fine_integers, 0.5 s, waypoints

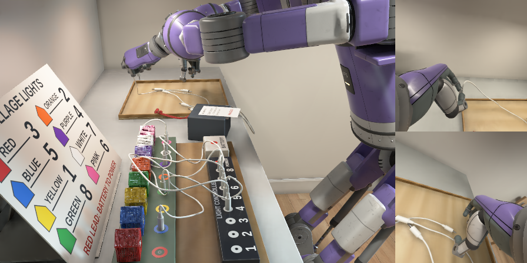R 429 -548 60, 0 1 -100, -49 -87 0, 35, tips 15 12 111, 15 82 112, 6 44 74, -10 40 66. L 595 -256 173, 11 -66 -74, -98 -17 0, 1, tips 19 -34 107, 19 -55 108, 7 -45 63, -10 -42 56. Base. Camera 464 893 465, -4 -92 -40, -100 5 -1
42938,-54806,6013,-30339,7936,31,3539,1524,1223,11071,1514,8163,11204,581,4361,7392,-989,4030,6566,59456,-25614,17288,19667,-16480,7503,74,1868,-3438,10670,1857,-5547,10831,675,-4477,6291,-992,-4247,5581,0,0,0

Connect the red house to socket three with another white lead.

42936,-54899,5265,-30385,7905,-34,2643,1624,2123,10671,1614,7363,10804,579,4393,7363,-990,4022,6566,59415,-25596,17305,19656,-16472,7497,0,2056,-5529,9286,2354,-3595,9382,676,-4483,6290,-989,-4204,5610,-1,-19,0
